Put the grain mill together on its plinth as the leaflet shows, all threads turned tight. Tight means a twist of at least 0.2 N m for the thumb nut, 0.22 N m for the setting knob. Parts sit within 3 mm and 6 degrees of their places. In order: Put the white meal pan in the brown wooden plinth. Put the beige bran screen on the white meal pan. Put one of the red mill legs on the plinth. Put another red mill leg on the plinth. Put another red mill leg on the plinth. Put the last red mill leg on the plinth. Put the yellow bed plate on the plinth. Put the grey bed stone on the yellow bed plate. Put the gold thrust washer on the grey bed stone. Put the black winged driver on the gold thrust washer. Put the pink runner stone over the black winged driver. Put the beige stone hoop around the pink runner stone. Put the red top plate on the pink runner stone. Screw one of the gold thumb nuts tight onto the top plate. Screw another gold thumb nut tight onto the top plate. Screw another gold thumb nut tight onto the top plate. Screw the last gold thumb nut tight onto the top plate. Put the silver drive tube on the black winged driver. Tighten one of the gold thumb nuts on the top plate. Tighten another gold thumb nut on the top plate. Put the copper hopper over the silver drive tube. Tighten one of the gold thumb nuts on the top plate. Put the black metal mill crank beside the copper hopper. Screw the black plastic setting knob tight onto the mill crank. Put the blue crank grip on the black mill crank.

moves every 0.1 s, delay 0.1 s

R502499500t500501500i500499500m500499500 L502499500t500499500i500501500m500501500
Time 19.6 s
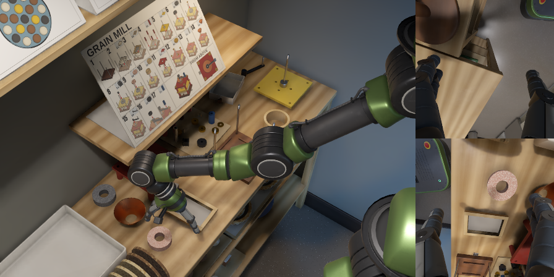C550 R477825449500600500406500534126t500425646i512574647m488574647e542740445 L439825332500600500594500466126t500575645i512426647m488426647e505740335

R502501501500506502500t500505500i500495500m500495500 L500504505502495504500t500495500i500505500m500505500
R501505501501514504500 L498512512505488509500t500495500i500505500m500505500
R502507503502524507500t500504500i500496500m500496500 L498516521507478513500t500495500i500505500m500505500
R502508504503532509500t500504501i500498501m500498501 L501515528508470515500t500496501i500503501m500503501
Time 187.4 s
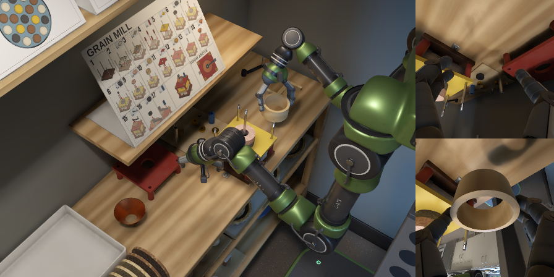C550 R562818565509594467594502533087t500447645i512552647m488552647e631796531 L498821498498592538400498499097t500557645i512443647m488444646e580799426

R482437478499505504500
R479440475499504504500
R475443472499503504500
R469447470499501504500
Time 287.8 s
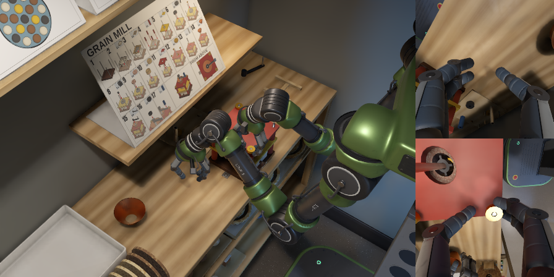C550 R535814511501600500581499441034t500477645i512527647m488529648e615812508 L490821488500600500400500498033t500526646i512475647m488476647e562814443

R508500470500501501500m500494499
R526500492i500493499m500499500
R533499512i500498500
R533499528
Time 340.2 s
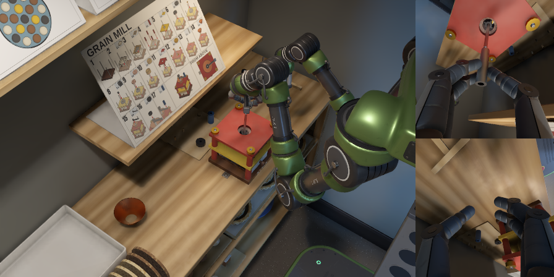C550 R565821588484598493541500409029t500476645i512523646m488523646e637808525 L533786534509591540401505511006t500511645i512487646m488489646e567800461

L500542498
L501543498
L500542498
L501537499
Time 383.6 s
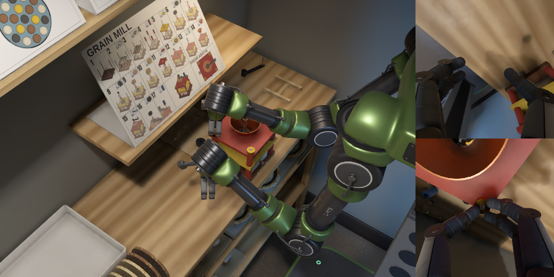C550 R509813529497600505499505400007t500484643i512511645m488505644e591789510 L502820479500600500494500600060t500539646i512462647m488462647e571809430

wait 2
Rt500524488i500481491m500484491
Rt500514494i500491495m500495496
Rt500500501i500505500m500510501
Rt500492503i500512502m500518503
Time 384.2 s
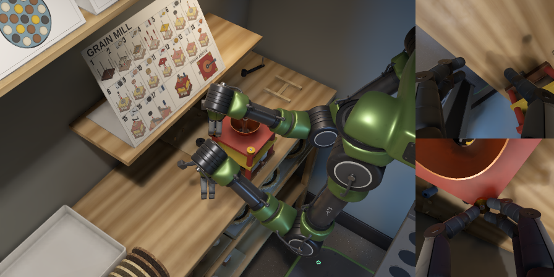C550 R509813529497600505500505400007t500484643i512512645m488505644e591789510 L502820479500600500494500600060t500539646i512462647m488462647e571809430

Rt500490503i500513502m500520503
R501500500t500488503m500512502
Rt500490503i500504501
Rt500494501i500501500m500501500
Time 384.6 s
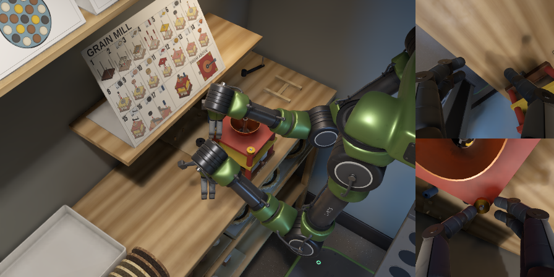C550 R509812529497600505499505400030t500477645i512523646m488523647e591789510 L502820479500600500494500600060t500539646i512462647m488462647e571809430

R502494501501501503500t500501500i500499500m500499500
R505482501504503509500t500503499
R509471506507506517500
R516467520509511526500t500506498i500496499m500496499
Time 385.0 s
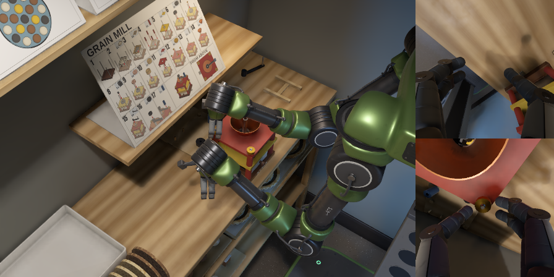C550 R509811529494600507498507400033t500473646i512524647m488524647e592790510 L502821479500600500494500600060t500539646i512462647m488462647e571809430

R521471536509514530500t500502500i500499500m500499500
R524481551508514530500
R525491559507511526500
R526501563505506521500m500501500
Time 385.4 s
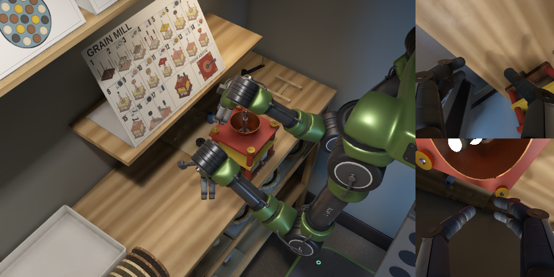C550 R513801539466592519481513403028t500477645i512522646m488522646e603797512 L502820479500600500494500600060t500539646i512462647m488462647e571809430

R527507563504502517500
R527512562503498513500
R528516561502495510500
R528520560501493507500
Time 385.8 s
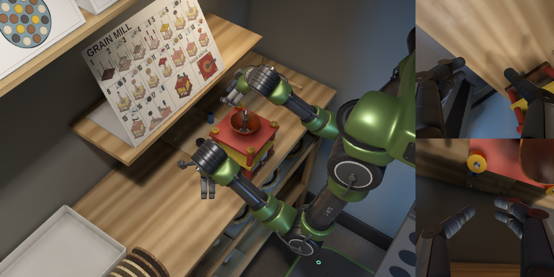C550 R521802561448581525474513404029t500476646i512523647m488523646e619804517 L502820479500600500494500600060t500539646i512462647m488462647e571809430

R529523559500492504500
R528525558500490502500
R527527557500489500500
R525527558500487498500
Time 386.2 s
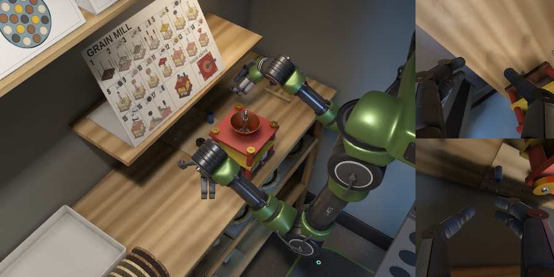C550 R530810581441578519483511402029t500476646i512523647m488523646e630807521 L502820479500600500494500600060t500539646i512462647m488462647e571809430

R524527558499486496500
R521526560499485493500
R517525562498484490500
R512523563499484486500
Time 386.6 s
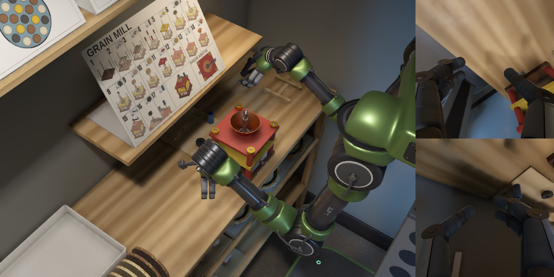C550 R538819600442581509499510401029t500476646i512523647m488523646e632807526 L502820479500600500494500600060t500539646i512462647m488462647e571809430

R509521564499483483500
R506520564500483481500
R504521563500483479500
R501523560501484478500
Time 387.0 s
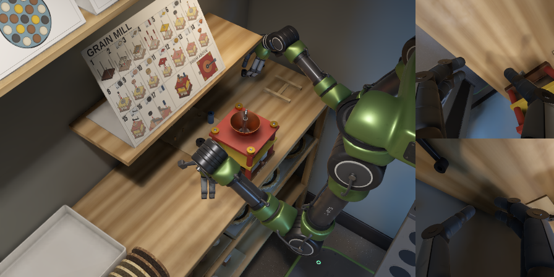C550 R541829624459591496523506403029t500476646i512523647m488523646e621798548 L502820479500600500494500600060t500539646i512462647m488462647e571809430

R500524553502486480500
R500523539503489485500
R500520524502493490500
R501512511
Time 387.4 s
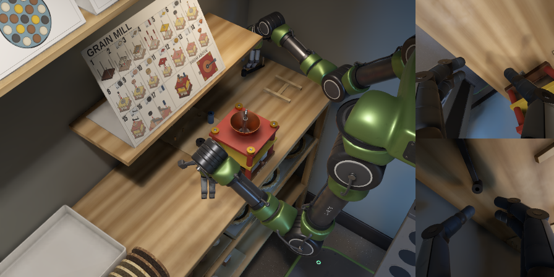C550 R541836640479597492538501407029t500476646i512523647m488523646e613788560 L502820479500600500494500600060t500539646i512462647m488462647e571809430

hold
R501501500501500499500
hold
hold
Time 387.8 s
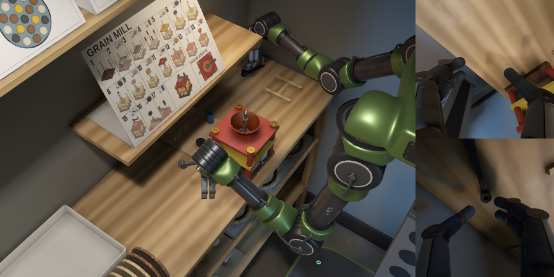C550 R542839643484598492540500409029t500476646i512523647m488523646e611785563 L503820479500600500494500600060t500539646i512462647m488462647e571809430

R499506499
R499513498
R500519497501499500500
R500521497
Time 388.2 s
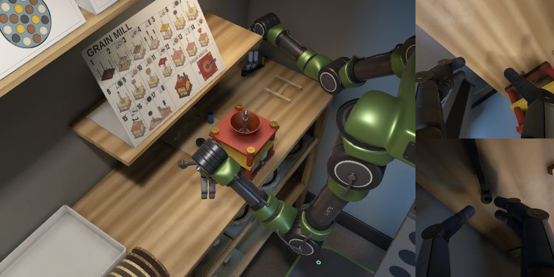C550 R541841643484599493540500409029t500476646i512523647m488523646e611785563 L502820479500600500494500600060t500539646i512462647m488462647e571809430

R501520498
R501517499
R501511499
hold
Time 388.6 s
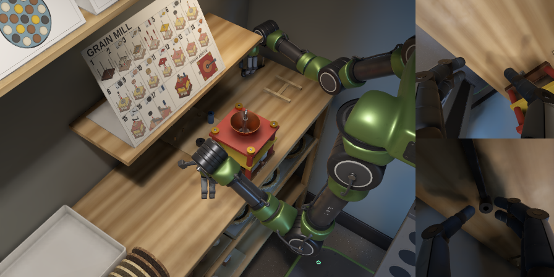C550 R541848643485599493541500409029t500476646i512523647m488523646e611785562 L502820479500600500494500600060t500539646i512462647m488462647e571809430

hold
Rt500504500i500496500m500496500
Rt500505500i500495500m500495500
Rt500505500i500495500
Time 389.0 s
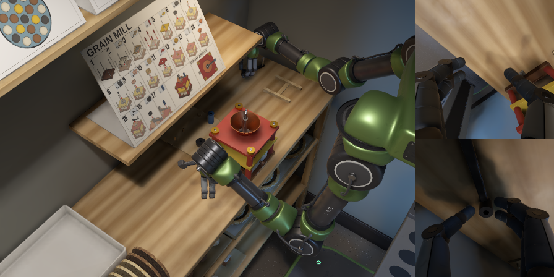C550 R541850643484599493541500409028t500477646i512522647m488522646e611785562 L502820479500600500494500600060t500539646i512462647m488462647e571809430

Rt500505500i500495500m500495500
Rt500505500i500495500m500495500
Rt500505500i500495500m500495500
Rt500501500i500498500m500495500
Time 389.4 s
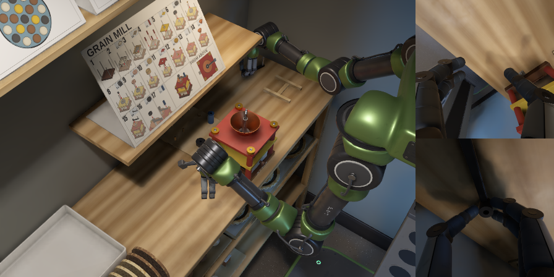C550 R541850643484599493541500409016t500483646i512516647m488516647e611785562 L502820479500600500494500600060t500539646i512462647m488462647e571809430

Rt500506497i500496498m500496498
Rt500516492i500488495m500489495
Rt500525487i500481492m500483492
Rt500525486i500479490m500481491
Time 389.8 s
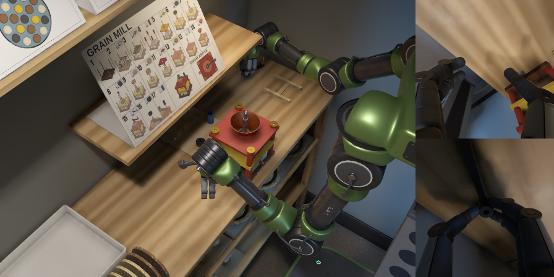C550 R541850643484599493541500409012t500485645i512515646m488514646e611785562 L502820479500600500494500600060t500539646i512462647m488462647e571809430

Rt500523488
hold
R500493499i500478490
R501487499 Lt500496500i500504500m500504500
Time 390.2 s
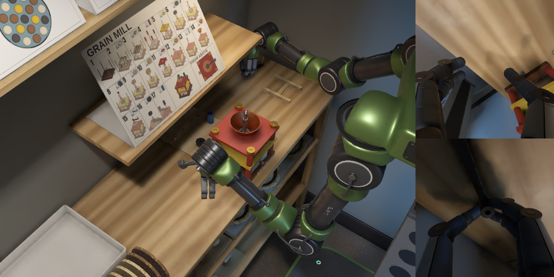C550 R541850643484599493541500409009t500488643i512515646m488514646e611785562 L502820479500600500494500600060t500539646i512462647m488462647e571809430

R501482499 Lt500495500i500505500m500505500
R501481498 Lt500495500i500505500m500505500
R502480495 Lt500495500i500505500m500505500
R505479490500499500500 Lt500499500i500501500m500501500
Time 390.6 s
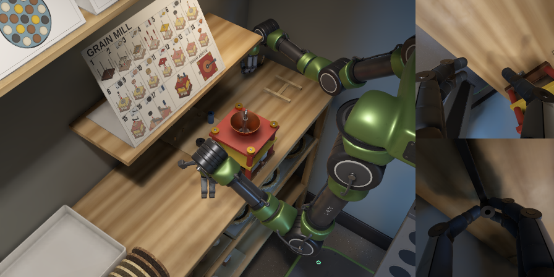C550 R541846643484599494541501409009t500488643i512515646m488513646e611785562 L502820479500600500494500600052t500535646i512466647m488466647e571809430

R510477478500497500500 Lt500492499i500507499m500507499
R516474466501496500500 Lt500497500i500503500m500503500
R520473453501495500500 Lt500492498i500507499m500507499
R524473445501494500500t500521490 Lt500501500i500499500m500499500
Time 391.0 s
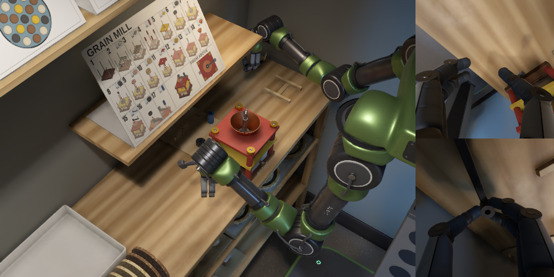C550 R544839637484599493543501410009t500488643i512515646m488513646e614790557 L502820479500600500494500600041t500529645i512471646m488471646e571809430

R524474439501494500500 Li500499500m500499500
R523475437501494501500
R520475436501494501500
R517475436501494500500
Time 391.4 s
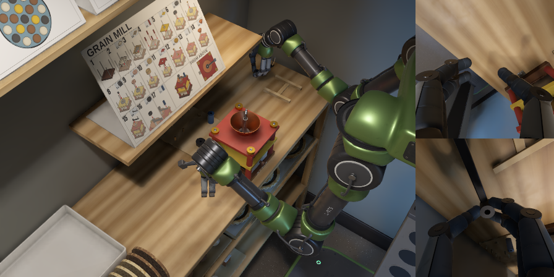C550 R551830618484599494549503413009t500487644i512514646m488513645e623800543 L502820479500600500494500600041t500529645i512472646m488472646e571809430

R512473436501493499500
R507471436501492499500
R501468438501491498500
R495466439501491497500
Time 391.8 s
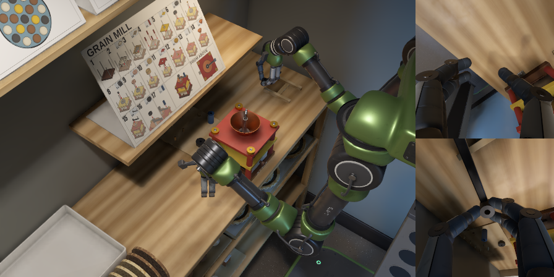C550 R556821597484599495555505417009t500487644i512514646m488513645e630806531 L502820479500600500494500600041t500530645i512472646m488472646e571809430

R489464441501491497500
R485463442501492496500
R482461444501493497500
R480460445501493497500
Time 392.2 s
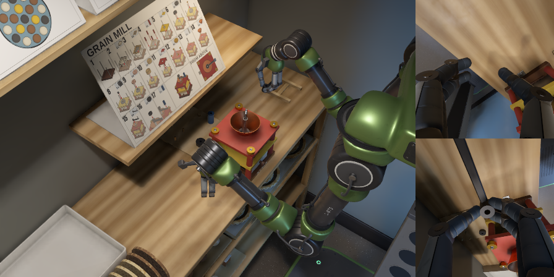C550 R553808575488599495564504424009t500487644i512514646m488513645e627806526 L502820479500600500494500600041t500530645i512472646m488472646e571809430

R478460446501494498500i500478489
R476461446501494498500
R474461447502495499500
R473463447502495499500
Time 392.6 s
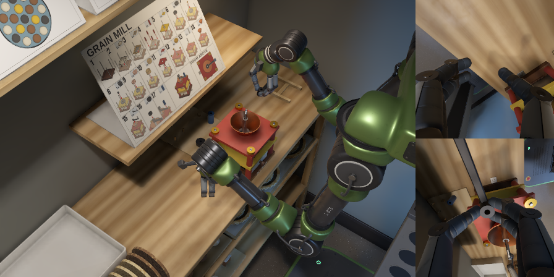C550 R546797559490599496569504428009t500487644i512514646m488513645e619804525 L502820479500600500494500600041t500530645i512472646m488472646e571809430

R472468447502496499500
R473475449
R480489459500499498500
R487501471499500497500
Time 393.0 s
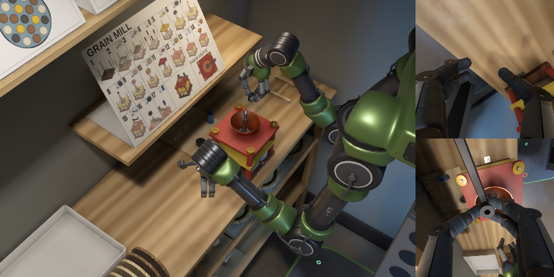C550 R537786542492600498573505432009t500487644i512514646m488513645e607799520 L502820479500600500494500600041t500530645i512472646m488472646e571809430

R495506485
R499504493
hold
R501500500
